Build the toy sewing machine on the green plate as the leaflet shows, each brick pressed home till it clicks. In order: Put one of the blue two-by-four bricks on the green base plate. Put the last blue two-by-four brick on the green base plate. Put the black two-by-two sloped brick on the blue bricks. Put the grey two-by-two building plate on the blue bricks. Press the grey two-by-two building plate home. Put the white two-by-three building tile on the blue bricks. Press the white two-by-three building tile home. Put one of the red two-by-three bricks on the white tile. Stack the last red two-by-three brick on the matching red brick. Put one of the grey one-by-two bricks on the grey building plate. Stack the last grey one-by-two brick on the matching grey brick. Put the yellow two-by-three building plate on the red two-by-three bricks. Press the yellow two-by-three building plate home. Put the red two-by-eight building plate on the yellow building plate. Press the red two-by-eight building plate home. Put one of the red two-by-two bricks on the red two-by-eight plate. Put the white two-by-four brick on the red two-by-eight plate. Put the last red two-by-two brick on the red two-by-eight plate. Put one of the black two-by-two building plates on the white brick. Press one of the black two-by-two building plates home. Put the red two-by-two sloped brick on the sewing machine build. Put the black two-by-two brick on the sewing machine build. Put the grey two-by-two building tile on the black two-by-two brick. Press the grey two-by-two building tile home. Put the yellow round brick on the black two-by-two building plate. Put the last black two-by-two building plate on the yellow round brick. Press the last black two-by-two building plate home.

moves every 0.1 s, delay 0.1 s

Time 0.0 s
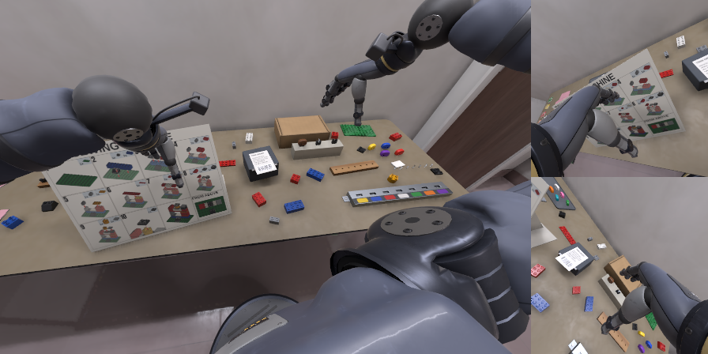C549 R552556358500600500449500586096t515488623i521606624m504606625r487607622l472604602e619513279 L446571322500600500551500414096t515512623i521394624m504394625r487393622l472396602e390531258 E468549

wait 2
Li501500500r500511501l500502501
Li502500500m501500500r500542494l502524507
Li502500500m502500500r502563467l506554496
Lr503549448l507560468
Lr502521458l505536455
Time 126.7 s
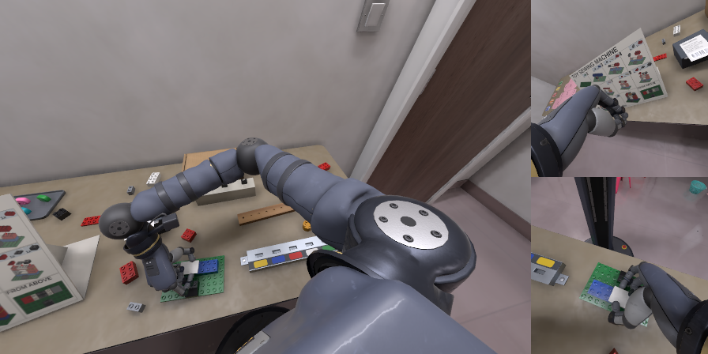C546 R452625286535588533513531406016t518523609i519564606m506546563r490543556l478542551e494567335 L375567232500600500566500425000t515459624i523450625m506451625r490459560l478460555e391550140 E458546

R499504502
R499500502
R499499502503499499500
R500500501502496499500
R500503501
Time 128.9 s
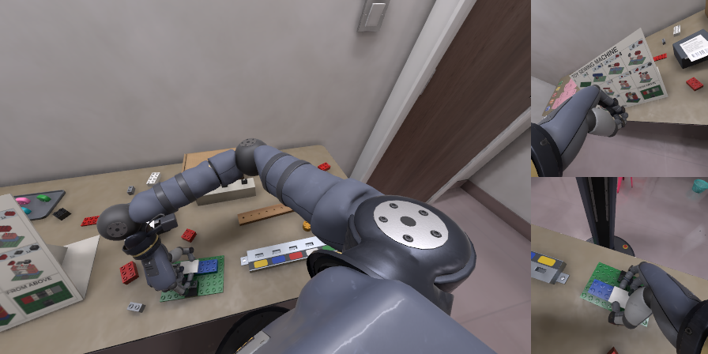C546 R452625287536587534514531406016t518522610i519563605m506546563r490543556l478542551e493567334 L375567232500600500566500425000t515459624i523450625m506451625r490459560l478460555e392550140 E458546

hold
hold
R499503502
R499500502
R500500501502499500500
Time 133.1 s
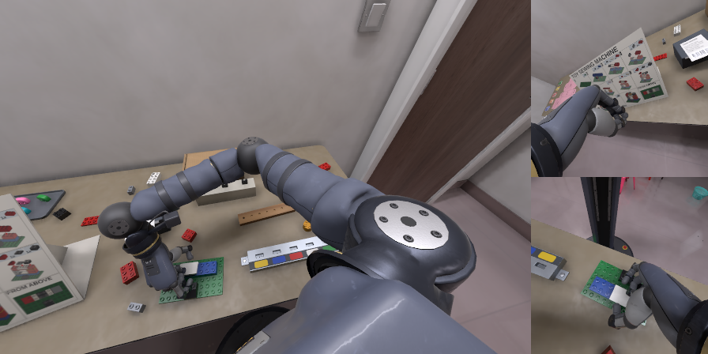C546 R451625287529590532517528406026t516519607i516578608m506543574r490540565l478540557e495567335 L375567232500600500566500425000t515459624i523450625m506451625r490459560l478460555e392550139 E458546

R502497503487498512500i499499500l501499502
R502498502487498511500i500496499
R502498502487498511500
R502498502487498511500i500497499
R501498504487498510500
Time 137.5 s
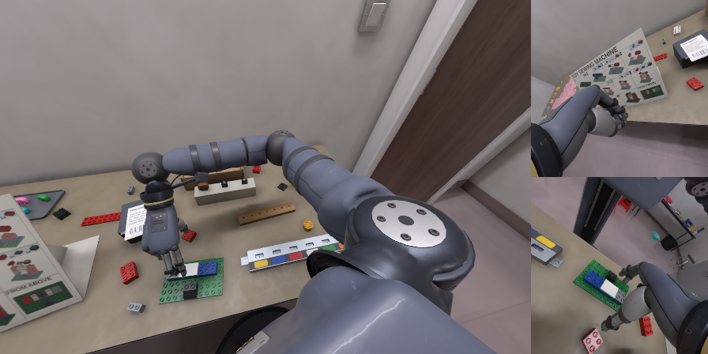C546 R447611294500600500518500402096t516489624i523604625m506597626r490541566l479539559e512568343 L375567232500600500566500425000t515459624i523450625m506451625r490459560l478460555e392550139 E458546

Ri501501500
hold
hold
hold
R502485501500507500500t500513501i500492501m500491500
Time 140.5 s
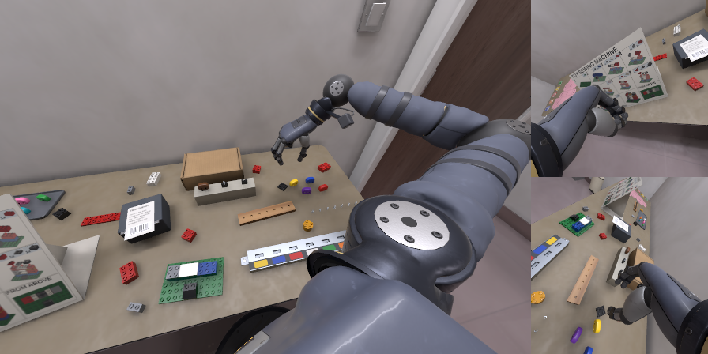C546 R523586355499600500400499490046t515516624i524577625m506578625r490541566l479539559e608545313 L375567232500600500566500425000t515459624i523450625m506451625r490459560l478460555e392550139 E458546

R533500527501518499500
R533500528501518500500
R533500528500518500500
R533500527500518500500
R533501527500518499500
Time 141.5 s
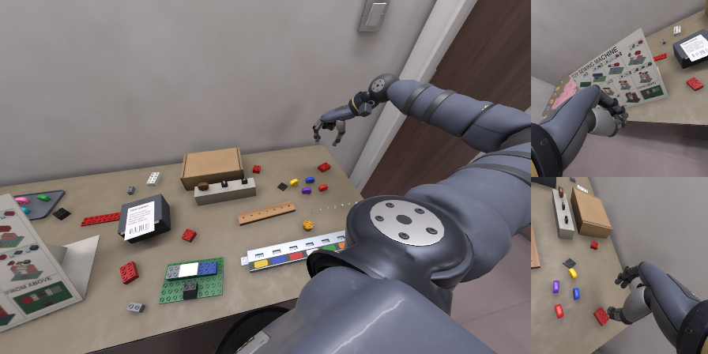C546 R559589385499600500418500557046t515516624i524577625m506578625r490541566l479539559e614540302 L375567232500600500566500425000t515459624i523450625m506451625r490459560l478460555e392550139 E458546

R519532517500518499500
R514537512501518499500
R508539507501518500500e499500502
R504538503501516500500
R501531500500511500500
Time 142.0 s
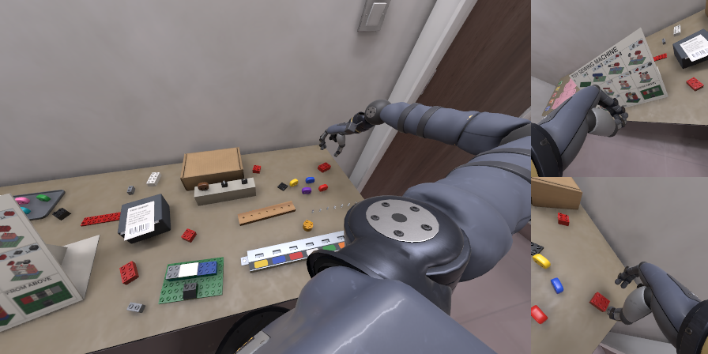C546 R568606392500600500439500579046t515516624i524577625m506578625r490541566l479539559e613539303 L375567232500600500566500425000t515459624i523450625m506451625r490459560l478460555e392550139 E458546

R500522499500506500500
R499511500500503500500
hold
hold
hold
hold
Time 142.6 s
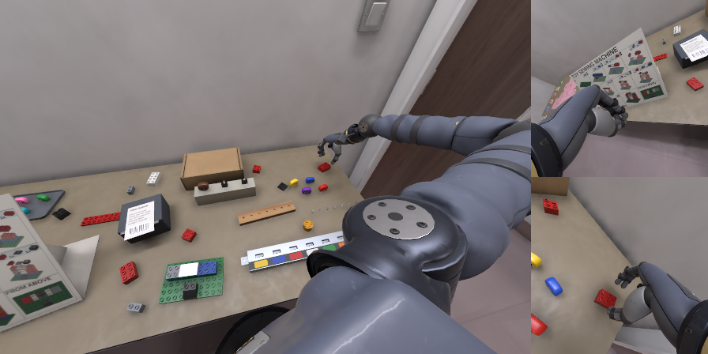C546 R568616392499600500449500586046t515516624i524577625m506578625r490541566l479539559e612539305 L375567232500600500566500425000t515459624i523450625m506451625r490459560l478460555e392550139 E458546

R500510500
R500521500
R500523500
R500519500
R500515500
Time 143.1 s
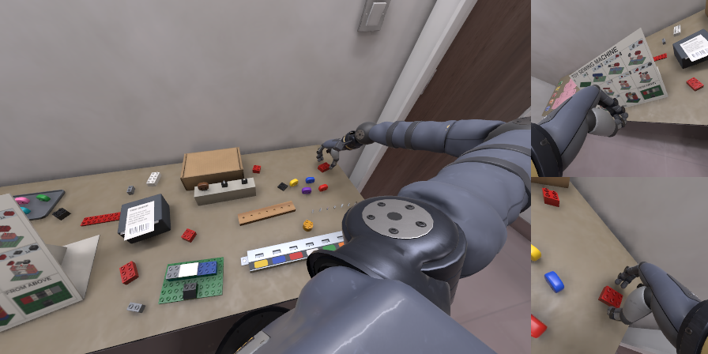C546 R568624392499600500449500586046t515516624i524577625m506578625r490541566l479539559e611540307 L375567232500600500566500425000t515459624i523450625m506451625r490459560l478460555e392550139 E458546

R500512500
R500506500
R500502500
hold
Rt500505500i500495500m500495500
hold
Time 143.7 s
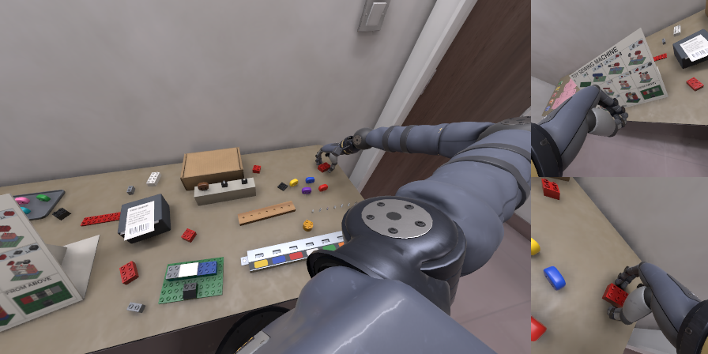C546 R568628392499600500449500586046t515516624i524577625m506577625r490541566l479539559e610541309 L375567232500600500566500425000t515459624i523450625m506451625r490459560l478460555e392550139 E458546

Rt500505500i500495500m500495500
Rt500504500i500495500m500495500
Rt500504500i500495500m500495500
Rt500504500i500495500m500495500
Rt500504500i500495500m500495500
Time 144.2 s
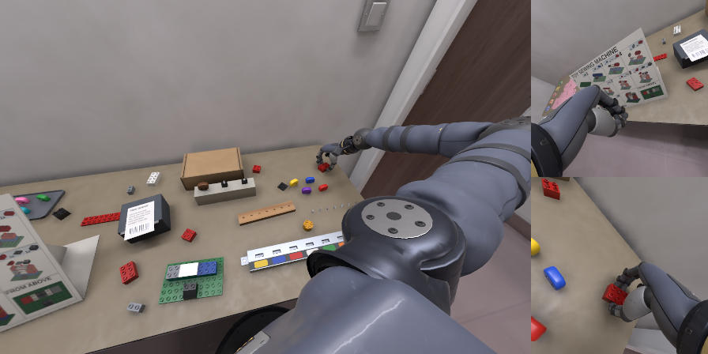C546 R568628392500600500449500586030t515523625i524568626m506569625r490541566l479539559e610541309 L375567232500600500566500425000t515459624i523450625m506451625r490459560l478460555e392550139 E458546

Rt500501500i500499500m500499500
Rt500509498i499497499m500497498r500500499
Rt501517496i499493498m500494497r500500497l500500497
Rt502521494i499490497m500491496l501500497
Rr500500497
Rt502520494i499489497m499490497r500500497l501501498
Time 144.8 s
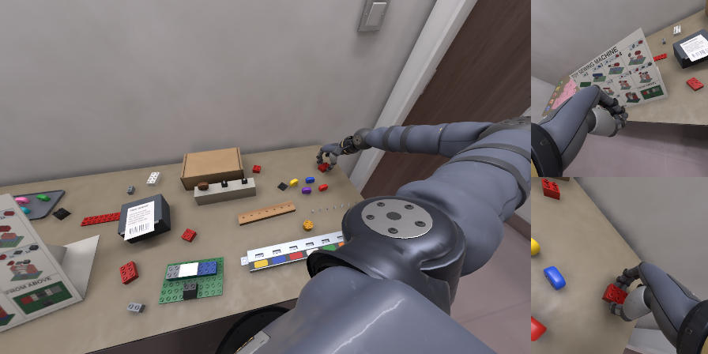C546 R568628392500600500449500586026t515525624i524567625m506567625r490540563l479539557e610541309 L375567232500600500566500425000t515459624i523450625m506451625r490459560l478460555e392550139 E458546

Rl500500498
Rr500500497l500500498
Ri498489497l500500498
Rr500501497l500501498
R500491500500499500500
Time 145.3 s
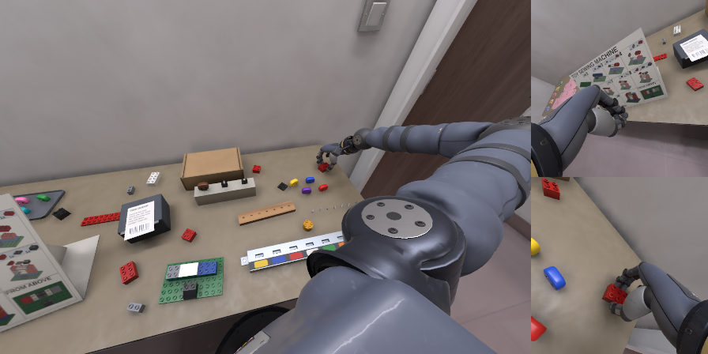C546 R568628392500600500449500586026t515525624i524567625m506567625r490540559l479540554e610541309 L375567232500600500566500425000t515459624i523450625m506451625r490459560l478460555e392550139 E458546

R500476500500497500500
R500463500500493500500r499501498l500501499
R500456499500487500500
R498454498500483500500
R497454497500481500500
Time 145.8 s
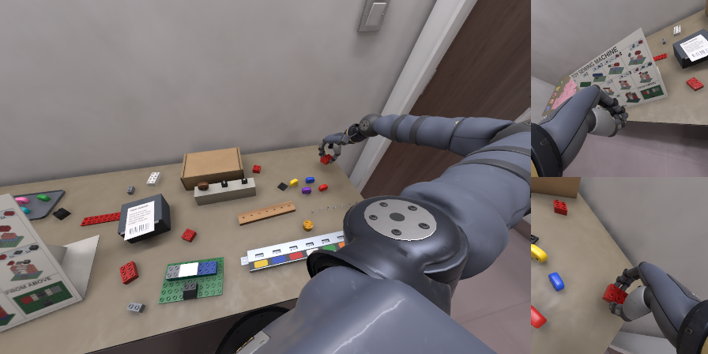C546 R568614392500600500439500580026t515525624i524567625m506567625r490542556l478542552e612540305 L375567232500600500566500425000t515459624i523450625m506451625r490459560l478460555e392550140 E458546

R492457493500481500500
R487460487500482500500
R481466480500482500500
R475473475500481500500
R471482471499481500500e501505499
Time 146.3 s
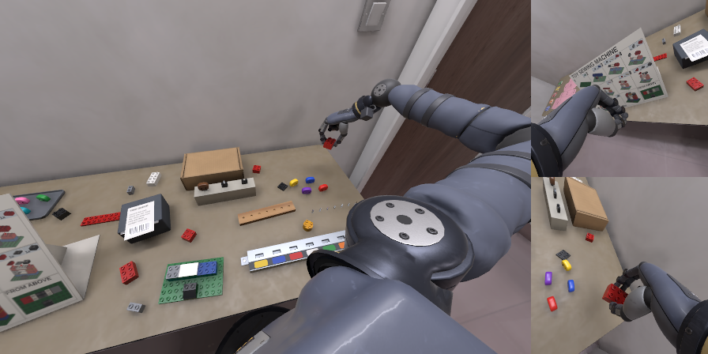C546 R563593388500600501418500557026t515525624i524567625m506567625r490542556l478542551e614541302 L375567232500600500566500425000t515459624i523450625m506451625r490459560l478460555e392550139 E458546

R469490469499482500500
R468496468499482500500
R467499468499482500500
R467500468500482501500
R467500467500481501500
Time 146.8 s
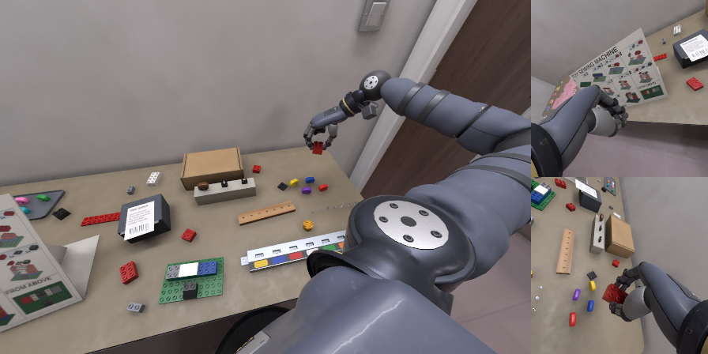C546 R545586370501600500402501521026t515525624i524567625m506567625r490542556l478542551e613542303 L375566232500600500566500425000t515459624i523450625m506451625r490459560l478460555e392550139 E458546

R467500467499481500500
R468500468499482500500
R468501468500482500500
R468500467500482500500
R467500467499482501500
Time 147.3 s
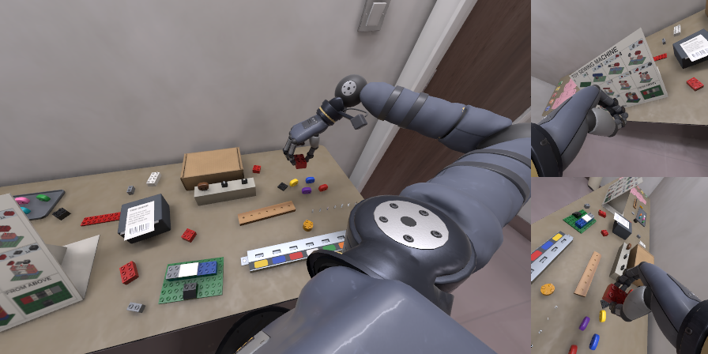C546 R527586352500600501401501486026t515525624i524567625m506567625r490542556l478542551e611543308 L375567232500600500566500425000t515459624i523450625m506451625r490459560l478460555e392550139 E458546

R467500468499482501500
R468500468500481500500
R468500468500481500500
R467500468499482500500
R467499467499482500500
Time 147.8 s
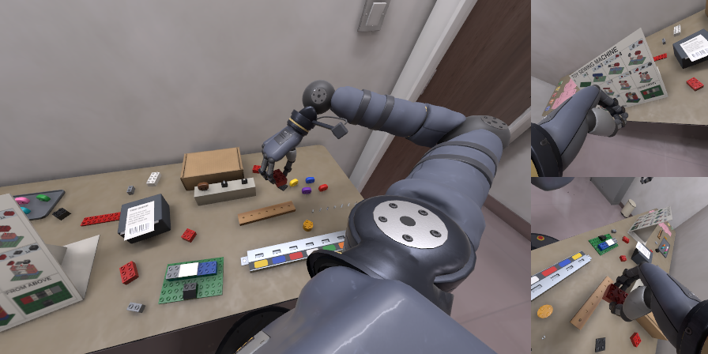C546 R511586336500600501411500455026t515525624i524567625m506567625r490542556l478542551e602547322 L375566232500600500566500425000t515459624i523450625m506451625r490459560l478460555e392550139 E458546

R468500467500482500500
R468500468500482501500e461506530
R467500468500482501500e456503529
R467500467500482500500e452505527
R468500467500481500500e448507525
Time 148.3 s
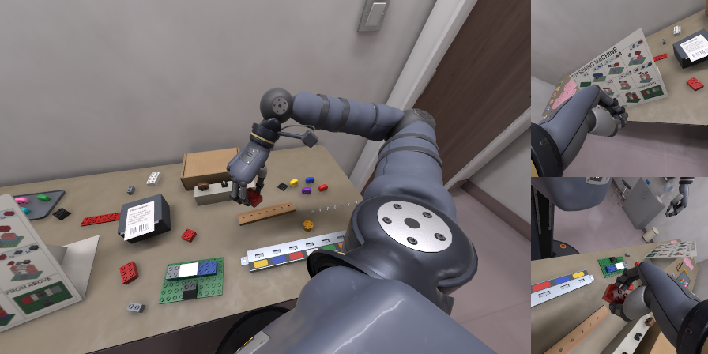C546 R490586316500600500434500425026t515525624i524567625m506567625r490542556l478542551e581551339 L375566232500600500566500425000t515459624i523450625m506451625r490459560l478460555e392550139 E458546

R468500467499481501500 Le499501500
R468502468500482500500
R468506469500482500500t501520495r500501500l500500499
R471515470499482500500
R473523473499482501500
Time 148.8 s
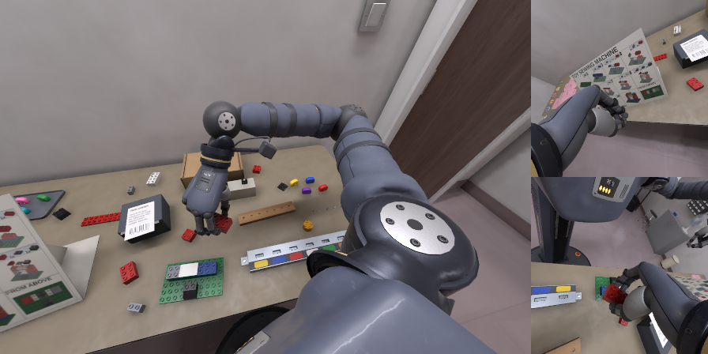C546 R474587300500600501461501408026t515525624i524567625m506567625r490542556l478542551e550554349 L375567232500600500566500425000t515459624i523450625m506451625r490459560l478460555e392550139 E458546

R478531478500482501500
R484537484500482501500
R490541490500482500500
R496542495500483500500
R499536498500487501500
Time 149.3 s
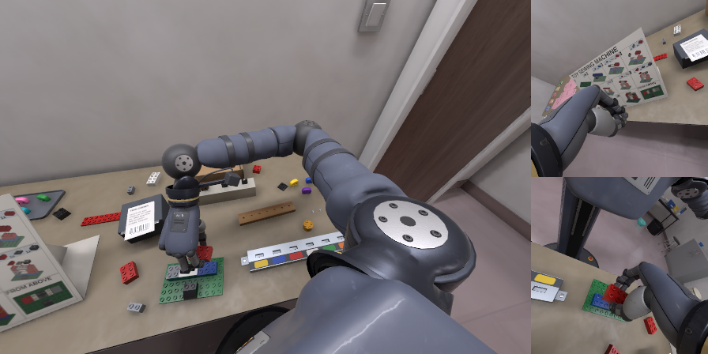C546 R462605288501600500498500400026t515525624i524566625m506567625r490543556l478542551e528565348 L375567232500600500566500425000t515459624i523450625m506451625r490459560l478460555e392550139 E458546

R500527500500493501500e496509497
R500516500500497500500e498503499
R500506500e499502499
hold
hold
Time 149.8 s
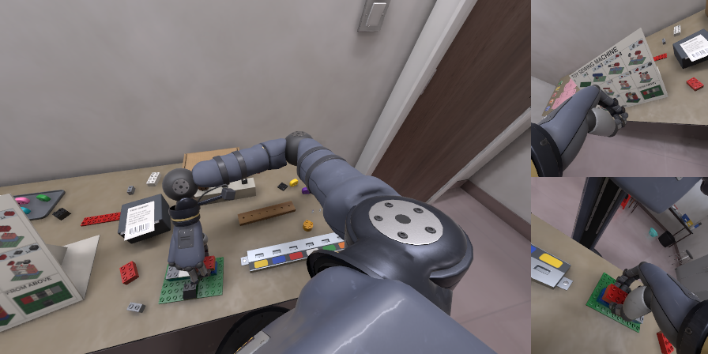C546 R461618287500600500512500401026t515525624i524566625m506567625r490543556l478542551e525570346 L375567232500600500566500425000t515459624i523450625m506451625r490459560l478460555e392550139 E458546

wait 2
R500501500
R500504499501500499500
R500507499
R500508499
R500506500
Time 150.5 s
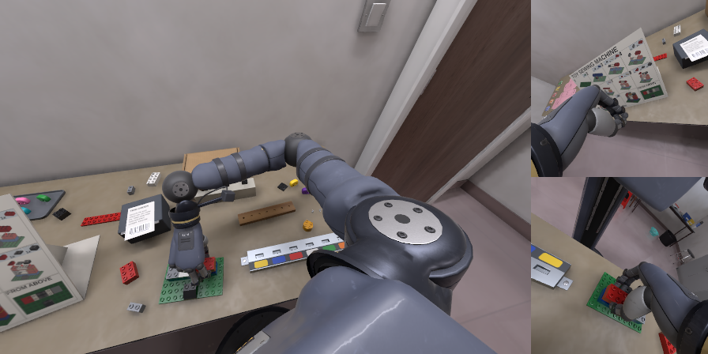C546 R461620287501600501512501401026t515525624i524566625m506567625r490543556l478542551e524571346 L375567232500600500566500425000t515459624i523450625m506451625r490459560l478460555e392550139 E458546

R500504500
hold
R500502500
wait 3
R500505500t503531489i498484495m500485494l501500501
R500508500t505541481i497479492m500480491
R500510500t505542481i497479492
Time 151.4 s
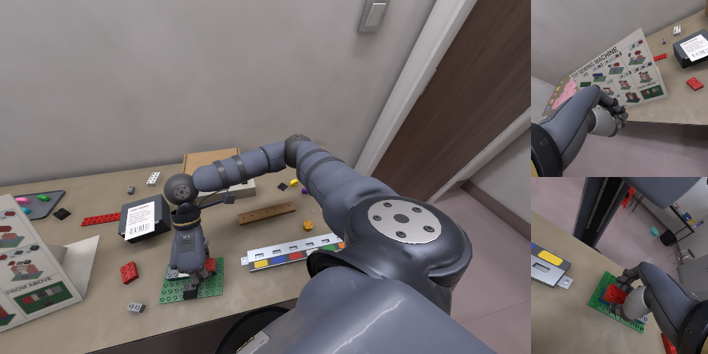C546 R461621287501600501512501401025t515525624i523566625m506566625r490543556l478542551e524572346 L375567232500600500566500425000t515459624i523450625m506451625r490459560l478460555e392550139 E458546

R500512500i497478492m499480491
R500515500
R500517500
hold
hold
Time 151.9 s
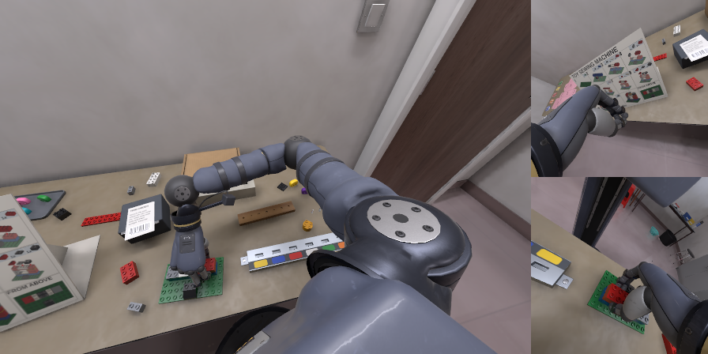C546 R461623287500600501511501401024t515525624i522564625m508564623r490543556l478542551e524573346 L375567232500600500566500425000t515459624i523450625m506451625r490459560l478460555e392550140 E458546

hold
R500506502
R500500501
R500499500
R499500499
R499502499
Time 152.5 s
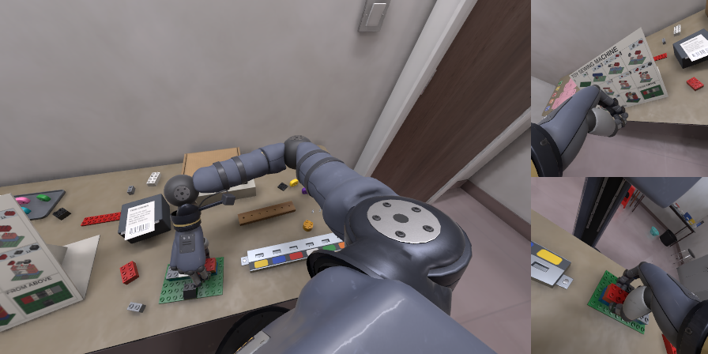C546 R461622287501600501512500401025t515525624i522565625m508565624r490543556l478542551e524573345 L375567232500600500566500425000t515459624i523450625m506451625r490459560l478460555e392550139 E458546

R500504499
R500503500
R500503500
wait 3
R500506500
R500508500
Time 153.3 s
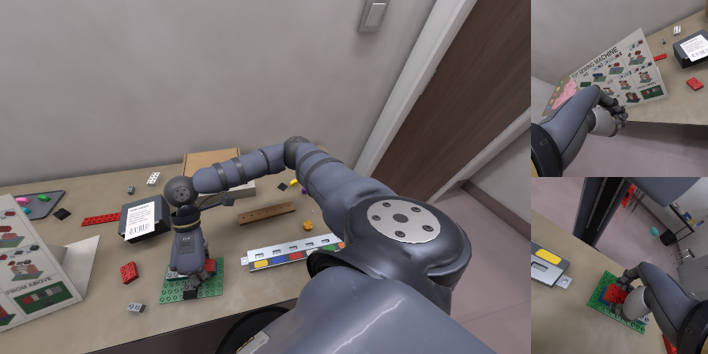C546 R461622287501600501511501401025t515525624i522565625m508565624r490543556l478542551e524573345 L375567232500600500566500425000t515459624i523450625m506451625r490459560l478460555e392550139 E458546

R500510500
R500511500
R500512500t505544480
R500514500
hold
hold
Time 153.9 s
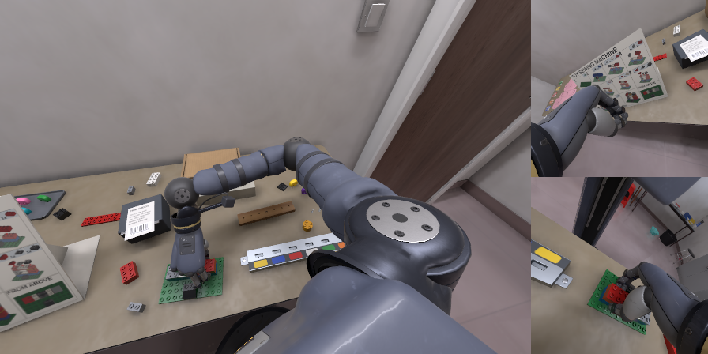C546 R460624287500600501511501401024t515524625i522564625m508564623r490543556l478542551e523574345 L375567232500600500566500425000t515459624i523450625m506451625r490459560l478460555e392550140 E458546

hold
R500506500
R500500500t503535487i499485495m498486495
R500500500t501512498i500495499m499495499
Rt500499500i500501500m500500499
Rt500498500i500502500m501501500
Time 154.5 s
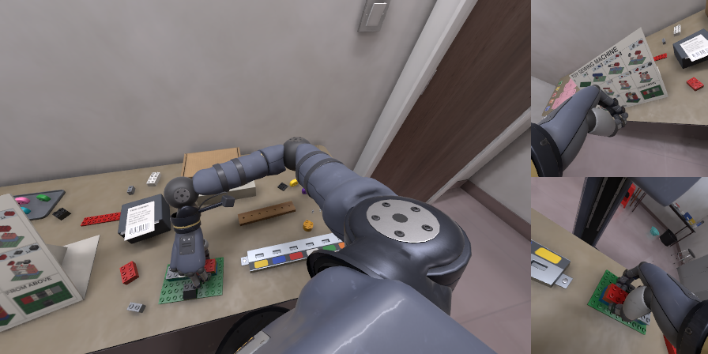C546 R461623286501600501512500401026t515523625i522565625m507565623r490543556l478542551e524574345 L375567232500600500566500425000t515459624i523450625m506451625r490459560l478460555e392550139 E458546

Rt500498500i500503500m501503500
Rt500497499i500504500m500504500
Rt500495499i500507500m499508501r500499502l500499501
Rt500498499i501505500m499506501r500498506l500498505
R500497500t500498500i501506500m499505501r500499505l500499504
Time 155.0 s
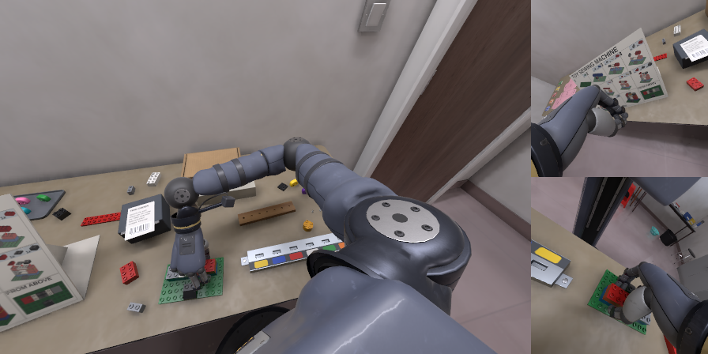C546 R461624286501600501512501401039t515518624i522572625m507572624r490542558l478541552e524574345 L375567232500600500566500425000t515459624i523450625m506451625r490459560l478460555e392550139 E458546

R499485500500502500500t500498500i501505500m499504501l500499502e502491504
R497473500500505500500m499504501r500500502l500500502e500485505
R486474500500510500500r500500502e495487503
R475480499500515501500r500500502l501500502e490491500
R468488499500517500500r500500502l501500502e486494498
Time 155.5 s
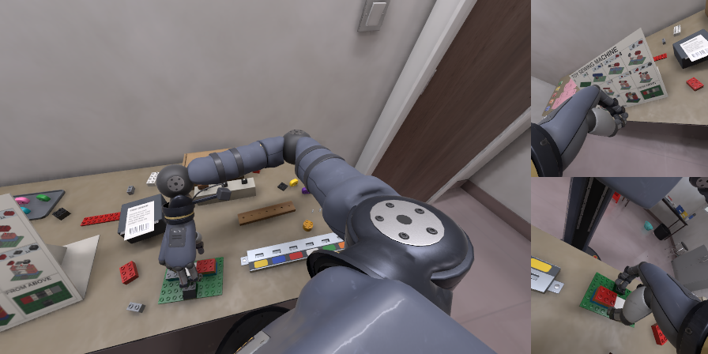C546 R456613286501600501500501400046t515516624i523577625m506578625r490541563l478540557e523569346 L375566232500600500566500425000t515459624i523450625m506451625r490459560l478460555e392550139 E458546

R466494500499518500500
R465498500500518501500
R465499500500518501500r500499501l500500501
R465499499500518500500
R465500499500518501500
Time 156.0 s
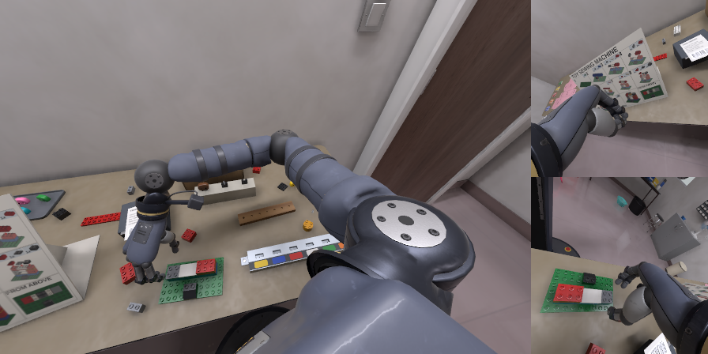C546 R438611286501600500467500406047t515515624i523577625m506578625r490541565l478540559e514568344 L375567232500600500566500425000t515459624i523450625m506451625r490459560l478460555e392550139 E458546

R465500499500518501500
R465500499500518501500e481495493
R465500500501518501500e481493493
R465501500501518501500e479494491
R466503499500517500500
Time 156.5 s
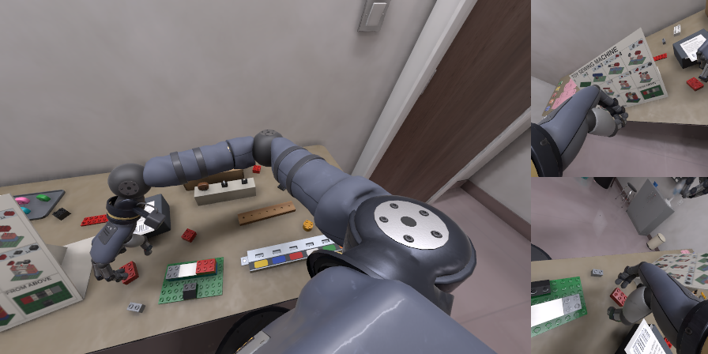C546 R418611286500600500437500423047t515515624i523577625m506578625r490540566l478540559e504565340 L375567232500600500566500425000t515459624i523450625m506451625r490459560l478460555e392550139 E458546

R469506499500516500500
R479511500501513501500
R489514500501508501500
R497509500500503501500
R500503500
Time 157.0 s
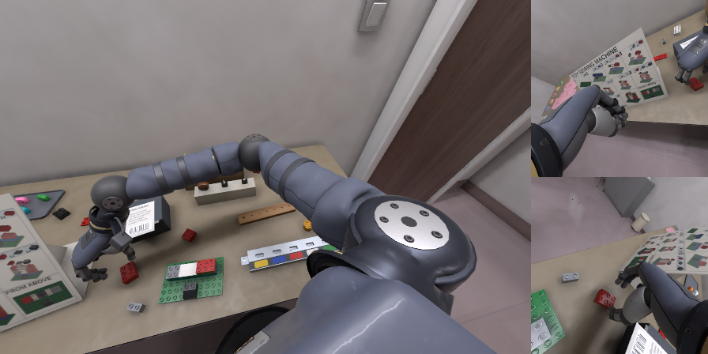C546 R406616286500600500421500439047t515515624i523577625m506578625r490540566l478540559e496566336 L375567232500600500566500425000t515459624i523450625m506451625r490459560l478460555e392550139 E458546

hold
hold
hold
R500511500
R500521500
R500523500
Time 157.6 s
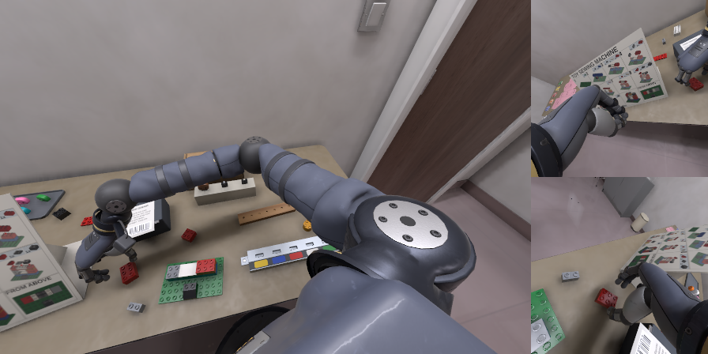C546 R406619286500600500421500439047t515515624i523577625m506578625r490540566l478540559e496567336 L375566232500600500566500425000t515459624i523450625m506451625r490459560l478460555e392550140 E458546

R499519500
R500515499
R501512500
R500507500
R500502500
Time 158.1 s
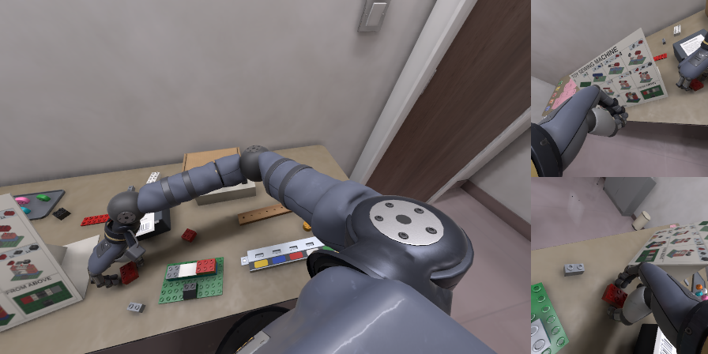C546 R406628286500600500421500439047t515515624i523577625m506578625r490540566l478540559e496573334 L375567232500600500566500425000t515459624i523450625m506451625r490459560l478460555e392550139 E458546

hold
Rt500504500i500497500m500496500
Rt500505500i500496500m500495500
Ri500496500m500495500
Rt500504500i500496500m500495500
Ri500496500m500495500
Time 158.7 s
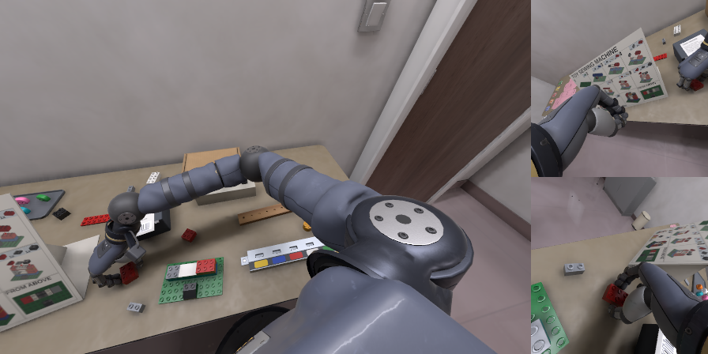C546 R406628286500600500421500439039t515519624i523574625m506574625r490540566l478540559e496573334 L375567232500600500566500425000t515459624i523450625m506451625r490459560l478460555e392550139 E458546

Rt500503500i500496500m500495500
Rt500503500i500496500m500495500
Rt500503500i500496500m500495500
Rt500499500i500496500m501500500
Ri500496500
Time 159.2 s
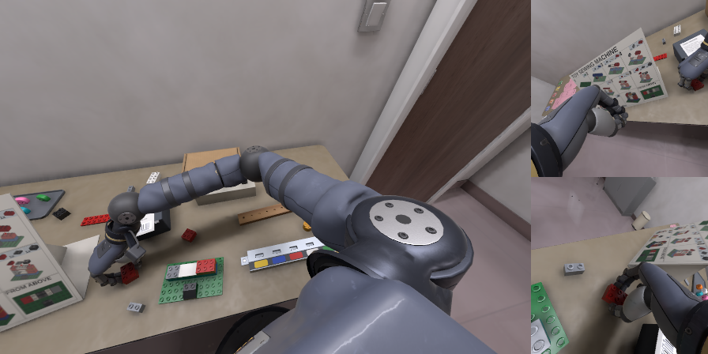C546 R406628286500600500421500439029t515523624i523568625m506566626r490540566l478540559e496573334 L375567232500600500566500425000t515459624i523450625m506451625r490459560l478460555e392550139 E458546

Rt500505499i500499500m500497499
Rt501514498i500497499m499493498r500500498l501500498
Rt502521495i499494498m499490496r500500497
Rt502521495i499492497m500490496r500500497l501500497
Ri499490497m500489496r500500497
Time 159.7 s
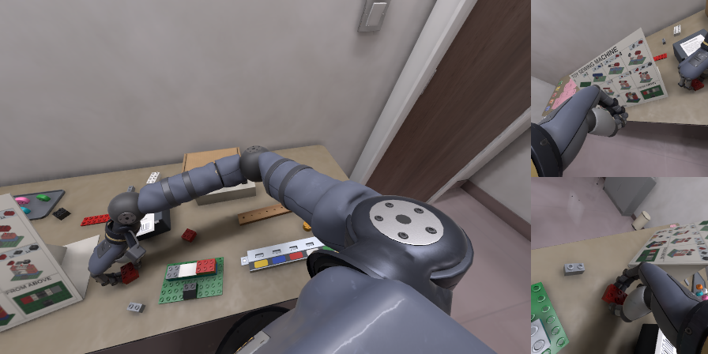C546 R406628286500600500421500439027t515524624i524566625m506566625r490540565l479540558e496573334 L375567232500600500566500425000t515459624i523450625m506451625r490459560l478460555e392550139 E458546

Rt501520495r500500497l500500498
Ri499491498r500500497l500500498
Rr500500497l500501498
hold
R500497500r500501497l500501498
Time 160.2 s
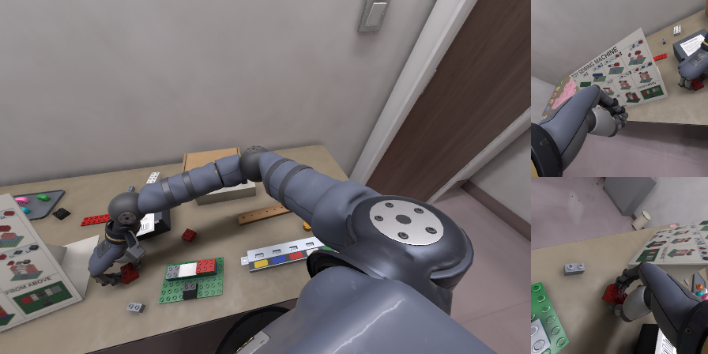C546 R406628286500600500421500439026t515524624i524566625m507565625r490540560l479540554e496573334 L375567232500600500566500425000t515459624i523450625m506451625r490459560l478460555e392550139 E458546

R500484500500498500500e499488503
R502470500500496500500
R507462501500490500500r500501499l500501498
R513461501500484500500
R522466501500482500500
